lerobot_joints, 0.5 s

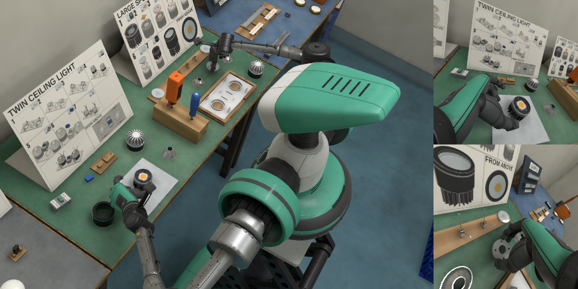R joints 66 68 -77 79 42 -66 86, 542 -530 37, 1 -1 -100, 50 -86 1, 45, tips 15 10 124, 24 69 126, 7 70 125, -10 41 61, -22 40 56. L joints 7 79 -38 126 11 -8 116, 419 156 83, 12 -81 -58, -99 -14 -1, 55, tips 15 1 124, 15 -94 125, 6 -44 74, -10 -40 66, -22 -39 59. Torso joints 269. Base. Camera -48 891 1384, 20 -61 -77, -84 -51 18
{"right_j1.pos": 65.8, "right_j2.pos": 67.6, "right_j3.pos": -76.8, "right_j4.pos": 79.4, "right_j5.pos": 42.0, "right_j6.pos": -65.7, "right_j7.pos": 85.7, "right_grip.pos": 47, "right_thumb_x.pos": 15.1, "right_thumb_y.pos": 9.7, "right_thumb_z.pos": 124.4, "right_index_x.pos": 24.0, "right_index_y.pos": 68.9, "right_index_z.pos": 125.8, "right_middle_x.pos": 6.6, "right_middle_y.pos": 70.3, "right_middle_z.pos": 125.1, "right_ring_x.pos": -9.8, "right_ring_y.pos": 40.5, "right_ring_z.pos": 61.5, "right_little_x.pos": -21.8, "right_little_y.pos": 40.4, "right_little_z.pos": 55.6, "left_j1.pos": 7.5, "left_j2.pos": 79.2, "left_j3.pos": -38.4, "left_j4.pos": 125.6, "left_j5.pos": 11.5, "left_j6.pos": -8.3, "left_j7.pos": 115.8, "left_grip.pos": 57, "left_thumb_x.pos": 14.8, "left_thumb_y.pos": 1.0, "left_thumb_z.pos": 124.3, "left_index_x.pos": 14.9, "left_index_y.pos": -93.9, "left_index_z.pos": 125.1, "left_middle_x.pos": 6.3, "left_middle_y.pos": -43.9, "left_middle_z.pos": 74.0, "left_ring_x.pos": -9.8, "left_ring_y.pos": -40.1, "left_ring_z.pos": 66.0, "left_little_x.pos": -21.7, "left_little_y.pos": -39.4, "left_little_z.pos": 59.5, "t1.pos": 269.3, "forward.pos": 0.0, "left.pos": 0.0, "turn_left.pos": 0.0}

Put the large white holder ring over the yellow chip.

{"right_j1.pos": 70.0, "right_j2.pos": 66.3, "right_j3.pos": -74.3, "right_j4.pos": 83.0, "right_j5.pos": 44.0, "right_j6.pos": -67.4, "right_j7.pos": 75.4, "right_grip.pos": 32, "right_thumb_x.pos": 14.1, "right_thumb_y.pos": 15.7, "right_thumb_z.pos": 124.4, "right_index_x.pos": 23.7, "right_index_y.pos": 66.2, "right_index_z.pos": 125.4, "right_middle_x.pos": 6.6, "right_middle_y.pos": 68.3, "right_middle_z.pos": 125.1, "right_ring_x.pos": -9.8, "right_ring_y.pos": 41.5, "right_ring_z.pos": 60.4, "right_little_x.pos": -20.8, "right_little_y.pos": 40.4, "right_little_z.pos": 54.7, "left_j1.pos": 7.5, "left_j2.pos": 79.1, "left_j3.pos": -38.4, "left_j4.pos": 125.6, "left_j5.pos": 11.5, "left_j6.pos": -8.2, "left_j7.pos": 115.8, "left_grip.pos": 57, "left_thumb_x.pos": 14.6, "left_thumb_y.pos": 1.2, "left_thumb_z.pos": 124.4, "left_index_x.pos": 15.3, "left_index_y.pos": -93.5, "left_index_z.pos": 125.3, "left_middle_x.pos": 6.3, "left_middle_y.pos": -43.9, "left_middle_z.pos": 74.1, "left_ring_x.pos": -9.9, "left_ring_y.pos": -40.3, "left_ring_z.pos": 65.7, "left_little_x.pos": -21.3, "left_little_y.pos": -39.5, "left_little_z.pos": 59.0, "t1.pos": 269.3, "forward.pos": 0.0, "left.pos": 0.0, "turn_left.pos": 0.0}
